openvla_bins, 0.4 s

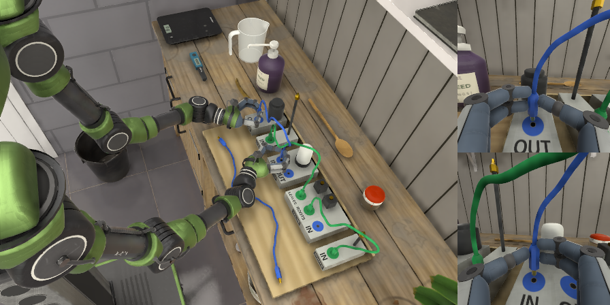R 191 -5 1227, 86 -44 25, 50 66 -56, 10, tips 0 -14 129, 12 13 131, -12 13 131. L 121 -157 1336, 93 -25 25, 35 79 -50, 9, tips 0 13 129, 12 -12 130, -12 -13 131. Base. Camera 1099, 2 -58 -81

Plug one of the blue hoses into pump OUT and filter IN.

128 133 135 128 128 128 0 128 128 128 128 128 128 128 128 128 129 132 134 128 128 128 0 128 128 128 128 128 128 128 128 128 128 128 128
